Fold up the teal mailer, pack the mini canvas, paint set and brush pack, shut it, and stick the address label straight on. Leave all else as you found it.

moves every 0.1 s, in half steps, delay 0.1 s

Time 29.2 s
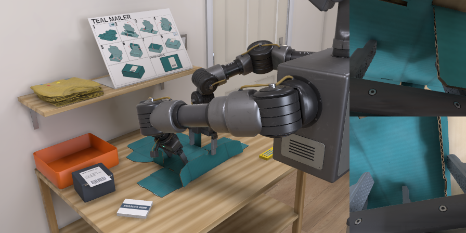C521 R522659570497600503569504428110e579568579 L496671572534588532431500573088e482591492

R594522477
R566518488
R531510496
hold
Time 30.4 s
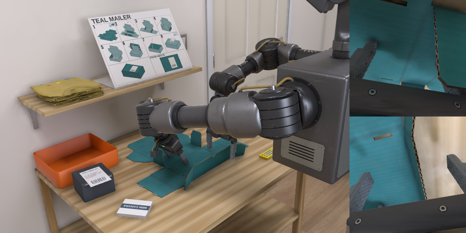C521 R539662565497600503569504428110e589569590 L496671572534588532431500573088e481591492

hold
R539512521499498498495
R576522543496498495490
R598534566495496493500
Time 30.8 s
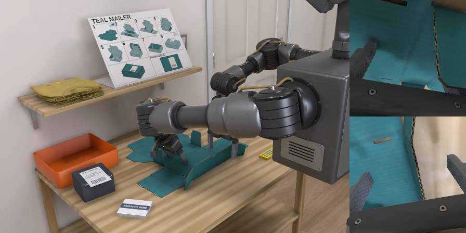C521 R545664568498600503570503428101e594570594 L496671572534588532431500573088e481591492

R586536577496498495484e574514559
R547530574497498497500e550506538
R507518564497500499489
R475508556
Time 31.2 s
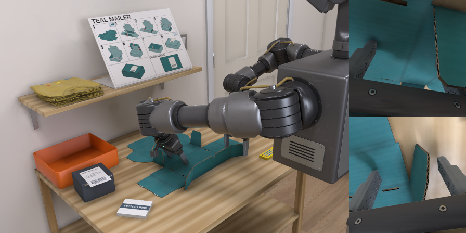C521 R556669581500600500571500429075e604571602 L496671572534589532431500573088e481591492

R463504552499500498495
R454502545
R447502535
R443502519
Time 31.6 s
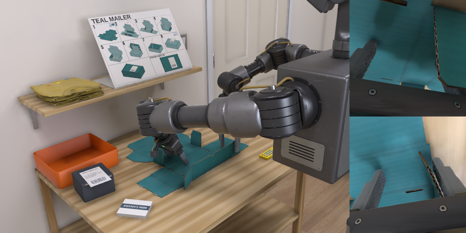C521 R548669589501600500571499429070e600572599 L496671572534588532431500573088e481591492

R440502507501500502500
R440502496499500503500
R441504487496500506500
R448502478494500507500
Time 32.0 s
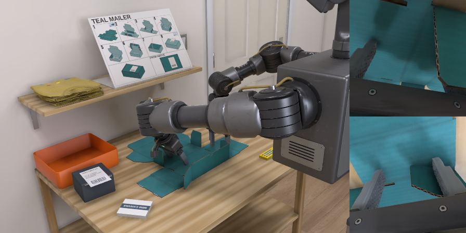C521 R537669589499600498571500429070e593573593 L496671572534588532431500573088e481591492

R455502469493500509500
R468502459492500507500
R483502453492502507500
R499502455492500507500
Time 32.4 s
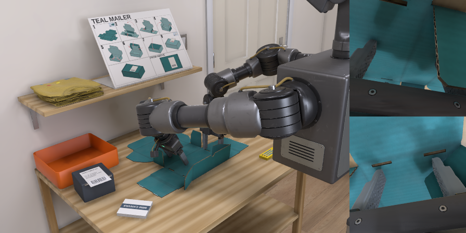C521 R531669582494600494571500429070e591575591 L496671572534588532431500573088e481591492

R509502459492500507500
R515502468493500505500
R514502477e513496512
R510502487
